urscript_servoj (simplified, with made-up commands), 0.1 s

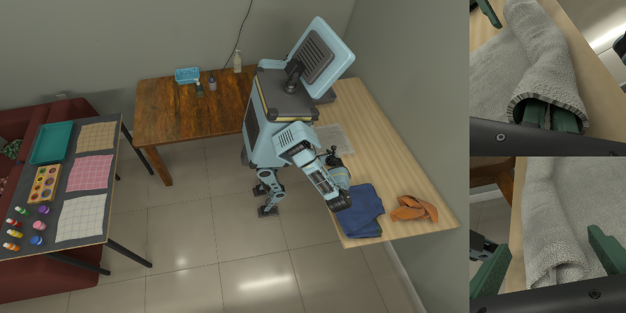R joints 54 50 -87 111 -77 27 -67, 302 -62 845, -4 84 -54, 100 6 1, 90. L joints 87 50 -133 109 13 16 170, 301 119 836, 0 -85 -52, -72 37 -59, 7. Torso joints 505. Base. Camera -349 -890 2207, 5 55 -83, 99 -15 -4
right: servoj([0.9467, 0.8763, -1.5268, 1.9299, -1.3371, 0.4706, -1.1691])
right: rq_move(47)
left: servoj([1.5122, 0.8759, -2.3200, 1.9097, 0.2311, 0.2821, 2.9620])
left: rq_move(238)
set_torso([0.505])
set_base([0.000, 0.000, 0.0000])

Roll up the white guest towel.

right: servoj([0.9337, 0.8473, -1.5278, 1.8951, -1.3324, 0.4763, -1.1833])
left: servoj([1.5151, 0.8742, -2.3231, 1.9099, 0.2311, 0.2818, 2.9645])
left: rq_move(242)
